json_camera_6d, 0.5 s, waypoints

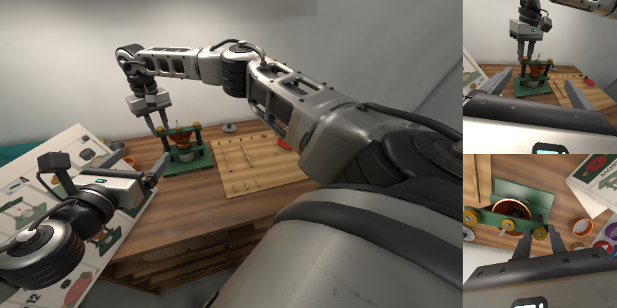R -246 -88 545, 0 72 69, -72 48 -50, 34. L -208 6 368, 10 -56 82, 99 7 -8, 106. Base. Head -44 44. Camera 501, 0 -72 -69
{"right": {"position": [-0.246, -0.088, 0.545], "rotation": [0.690, 0.502, -0.522, -0.724, 0.478, -0.497], "gripper": 0.034}, "left": {"position": [-0.208, 0.006, 0.368], "rotation": [0.013, -0.826, -0.563, 0.995, 0.069, -0.078], "gripper": 0.106}, "base": [0.000, 0.000, 0.000], "head": [-0.768, 0.768]}

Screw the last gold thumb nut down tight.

{"right": {"position": [-0.246, -0.089, 0.545], "rotation": [0.694, 0.499, -0.520, -0.720, 0.481, -0.499], "gripper": 0.000}, "left": {"position": [-0.208, 0.006, 0.368], "rotation": [0.013, -0.827, -0.563, 0.995, 0.069, -0.078], "gripper": 0.106}, "base": [0.000, 0.000, 0.000], "head": [-0.768, 0.767]}
